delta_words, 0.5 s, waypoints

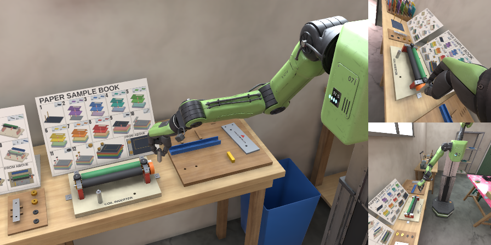R -95 886 1067, -6 100 7, -91 -8 42, 3, tips 14 33 124, 17 57 125, 7 45 63, -10 43 56. Base. Camera 1052, -1 58 81, 100 1 0

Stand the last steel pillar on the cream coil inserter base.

R left 86 down 11 near 62 tipnear 3 ccw 6 tipright 2 close 3t508530486i505473486m500500500r500500500 B500500500
